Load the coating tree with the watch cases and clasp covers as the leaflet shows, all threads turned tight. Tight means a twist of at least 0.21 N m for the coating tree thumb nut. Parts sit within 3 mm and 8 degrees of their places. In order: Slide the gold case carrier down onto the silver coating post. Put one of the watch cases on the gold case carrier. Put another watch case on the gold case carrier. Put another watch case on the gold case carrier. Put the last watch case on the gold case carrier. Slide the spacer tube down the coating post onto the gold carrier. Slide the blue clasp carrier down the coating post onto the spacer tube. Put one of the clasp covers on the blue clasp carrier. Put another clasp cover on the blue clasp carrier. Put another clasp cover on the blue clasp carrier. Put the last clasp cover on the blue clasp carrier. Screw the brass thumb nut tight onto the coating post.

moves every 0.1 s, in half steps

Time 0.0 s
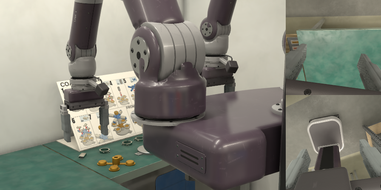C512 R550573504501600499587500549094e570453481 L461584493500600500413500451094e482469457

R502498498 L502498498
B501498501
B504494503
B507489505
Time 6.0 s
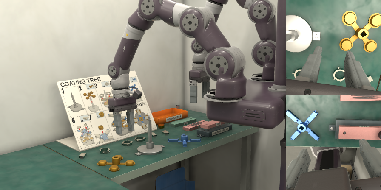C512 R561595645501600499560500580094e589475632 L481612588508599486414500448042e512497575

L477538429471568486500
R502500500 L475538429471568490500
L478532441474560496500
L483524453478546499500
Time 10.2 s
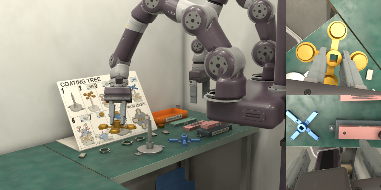C512 R561595645501600499560500580094e589475632 L477597574494591459401500515027e516492574

L550450563498534500500
L563472580500544500500
L572488591500548498500
L576496595500550498500
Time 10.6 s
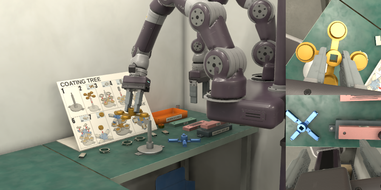C512 R561595645501600499560500580094e589475632 L490591593480590462411500546027e529486580

L574498595500550498500
L566498582502544498500
L552498565502536498500
L537498544502524500500
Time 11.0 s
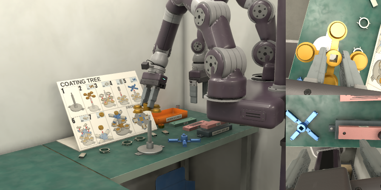C512 R561595645501600499560500580094e589475632 L503591609470590470430500571027e540485587

L522500527502514500500
L511500511
L504498502500502500500
hold
hold
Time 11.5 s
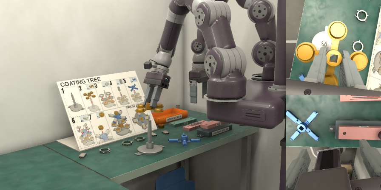C512 R561595645501600499560500580094e589475632 L505591612469591472433500574027e543485589

L500498494
L499498488
L499500480500502500500
L500502474
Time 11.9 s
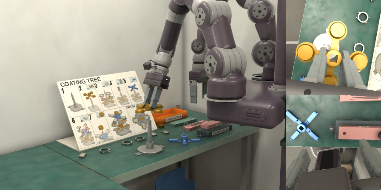C512 R561595645501600499560500580094e589475632 L505592609468591472434500575027e542485587

L500502474
L498502474500502500500
L499504478
L501506486
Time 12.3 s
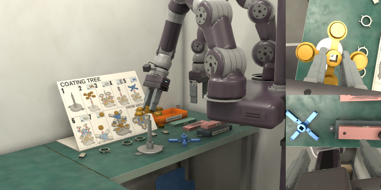C512 R561595645501600499560500580094e589475632 L504593604468591472434500575027e542484585

L501510492
L500512496
L500516500
L502518500
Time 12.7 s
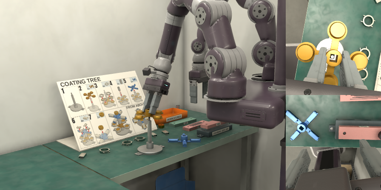C512 R561595645501600499560500580094e589475632 L504597604468591472434500575027e541486587

L502518498
L502518498
L502516498
L502514498
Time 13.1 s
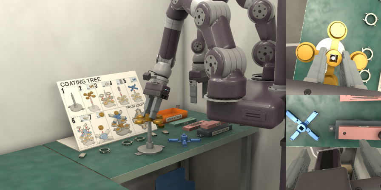C512 R561595645501600499560500580094e589475632 L504601604468591472434500575027e540489589

L502518500
L502526500
L502538498
L500546498
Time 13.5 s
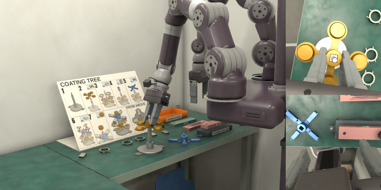C512 R561595645501600499560500580094e589475632 L504609603468591472434500575027e538493592

L500552498
L502552498
L502546500
L500538500
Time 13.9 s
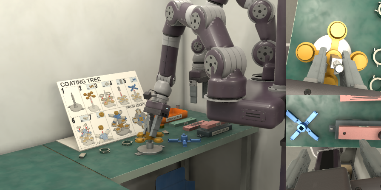C512 R561595645501600499560500580094e589475632 L504620604468591472434501575027e535502597

L502526498
L502514500
L502506498
hold
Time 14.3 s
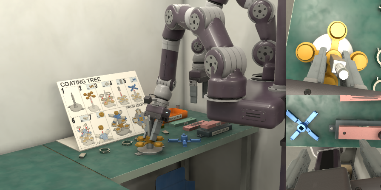C512 R561595645501600499560500580094e589475632 L504623604468591472434500575027e535506598

hold
L500502498500500500511
hold
hold
hold
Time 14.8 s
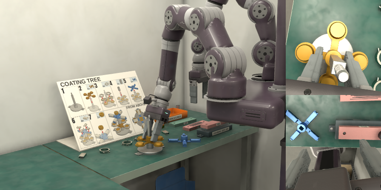C512 R561595645501600499560500580094e589475632 L504624604468591472434500575038e535506598

L502492498
L502482498
L502462500
L502440498
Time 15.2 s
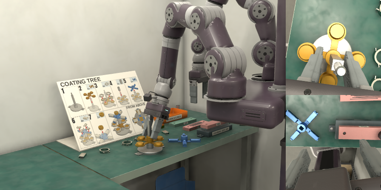C512 R561595645501600499560500580094e589475632 L504619604468591472434500575038e535503597

L500418498
L500398498
L496396498500500498500
L488410499502502496500
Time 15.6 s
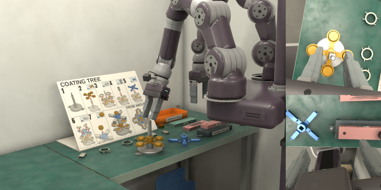C512 R561595645501600499560500580094e589475632 L504599604468591473435500576038e540487587

L472442498503504492523
L454478499507506489500
L438518500511508485500
L424550501515512481500
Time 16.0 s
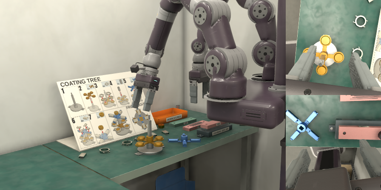C512 R561595645501600499560500580094e589475632 L494594604475595480438501579061e534484582

L416570500517514479500
L412578500517512479500
L412580500517512479500
L416578498517514479500
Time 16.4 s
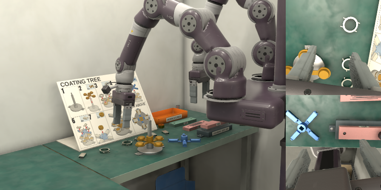C512 R561595645501600499560500580094e589475632 L475610604491599493446501584061e514498581

L428570497515512481500
L442560500511510485500
L460544501507506491500
L476528500506504496500
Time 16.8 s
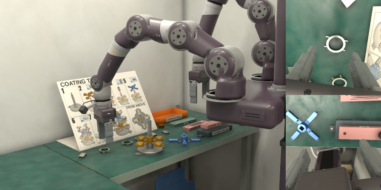C512 R561595645501600499560500580094e589475632 L461624603504600501453501588061e501516579

L490516499504502498500
hold
hold
hold
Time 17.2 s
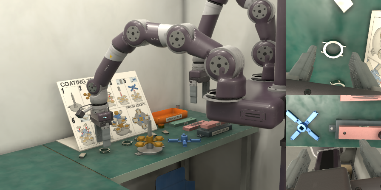C512 R561595645501600499560500580094e589475632 L460626603505600503454500589061e499518578

hold
hold
L500498502
hold
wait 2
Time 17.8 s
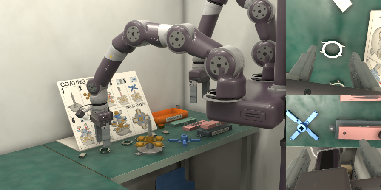C512 R561595645501600499560500580094e589475632 L459626603505600503454500589061e499519578

L504504500500502500500
L504512500500504500500
L504518500500506500500
L506522498
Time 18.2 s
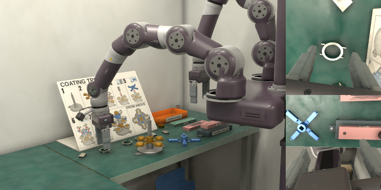C512 R561595645501600499560500580094e589475632 L460630603505600502457500590061e499521579

L506522498500502500500
L502516500
L502512500
L502508500
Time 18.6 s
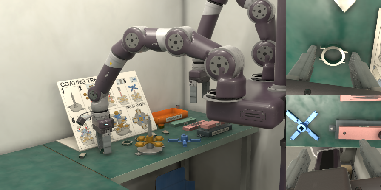C512 R561595645501600499560500580094e589475632 L460634603505600502457500590061e498524579

hold
hold
L502498498500500502460
L502498498500500502460
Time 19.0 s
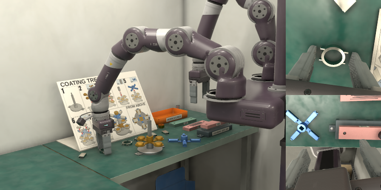C512 R561595645501600499560500580094e589475632 L460634603505600502457500590049e498524579

L502498500500500500460
L502498500500500500490
L502498500500500500490
L502498500500500500490
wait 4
R507500508500502500462 L504488498
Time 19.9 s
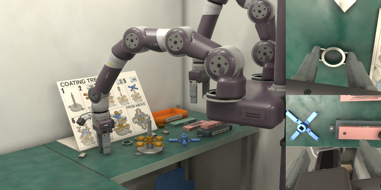C512 R561595645501600499560500580094e589475632 L460634603505600502457500590048e498524579

R515500517500506500500 L508476497500498500500
R528502532500510500500 L524464494500496500500
R539506550500514500500 L544456491500492500500
R553508569502520500500 L567448486500486500500
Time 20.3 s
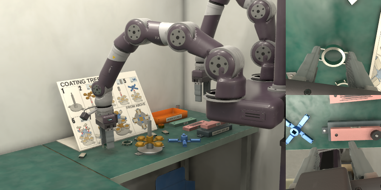C512 R566596652501600499566500575056e591476637 L465627602504600503454499589048e501515579

R564510582502524500500 L587446480498480498500
R570510590502526500500 L601452479498478498500
R570510594502528500500 L603464477500478498500
R570512594502528500500 L587478480500482498500
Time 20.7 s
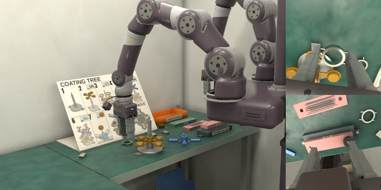C512 R580599671500600498579501561056e598478649 L485617598503600503440499580048e512499577

R568518590504526498500 L565490484500486496500
R557530578504522498500 L541500489500492498500
R546546563504518498500 L522504495500496498500
R535562546504514498500
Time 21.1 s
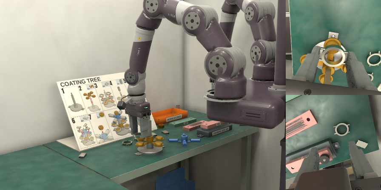C512 R592606688500600499589501546056e603485663 L495617596504600504435500576048e516496577

R524574528502508500500 L504500498
R511572511502504500500
R504564502
R502546498
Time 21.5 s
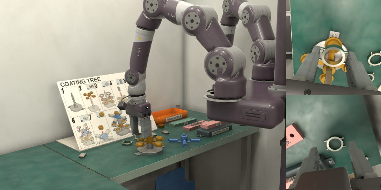C512 R595622692500600499591500542056e602497674 L496617596504600504435500576048e516496577

R500526498
R500512498
hold
hold
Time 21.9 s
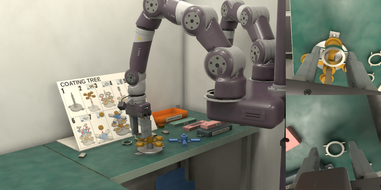C512 R595626692500600500590500543056e601501675 L496617596504600504435500576048e516496577

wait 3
R502496498 L500500496
hold
hold
R500498498
hold
R500498496 L500500498
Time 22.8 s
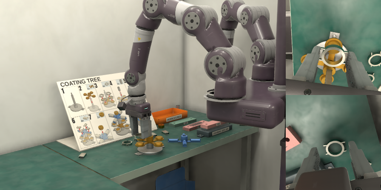C512 R595625692500600500590500543056e601500675 L495617596504600504435500576048e516496577

R504500494 L500506498
R505504490 L502514498
R507508487 L502518498
R507514486500498500500 L500518498500500502500
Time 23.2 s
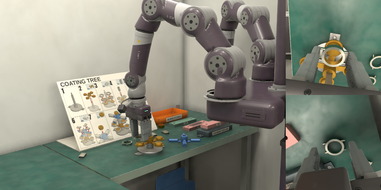C512 R596626691500600500590500543056e602501675 L495620596505600504435500576048e514498578

R505520488 L500514498
R503524490 L500512498
R502524496 L500510498
R502520496 L502508498
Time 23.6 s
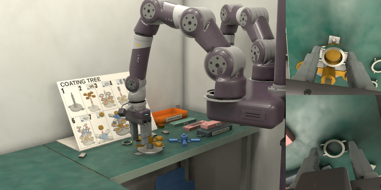C512 R597632689500600500590500543056e601505678 L495623596504600503435500576048e513501579

R502512498 L502506498
R502508498 L500506498
hold
hold
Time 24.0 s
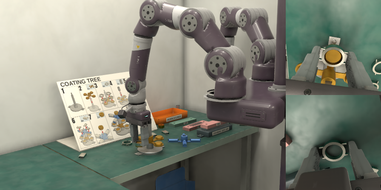C512 R597634689500600500590500543056e601508679 L495625596504600504435500576048e513502579

R500498500500500500460
R500498498500500500460
R500498498500500500460
R500498498500500500490
R500498498500500500490
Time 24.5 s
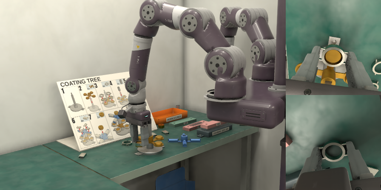C512 R597634689500600500590500543048e601508679 L495625596504600504435500576048e513502579

R500498498500500500490
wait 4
L502500498500500500510
L502500498500500500508
hold
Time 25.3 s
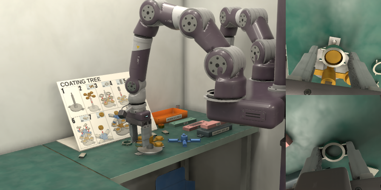C512 R597634689500600500590500543048e601508679 L495625596504600503435500576056e513502579

hold
R502492498 L500494498
R502484498 L500484498
R502466498 L496468496
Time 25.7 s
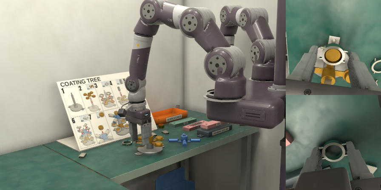C512 R597632689500600500590500543048e601506678 L495622596504600503435500576056e513501579

R500446498 L488454497
R500424498 L470444496498500500500
R500406496 L448440495498500502500
R491404489 L428444497498500502500
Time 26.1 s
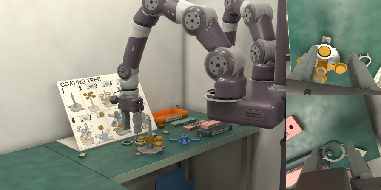C512 R597614688500600500590500543048e604492670 L486610595503600503435500576056e515493575

R480414475500498500500 L410456496496500502500
R467436460500496500500 L406468496496500504500
R452460443498494500500 L418476495
R439484428498494500500 L440484496498500504500
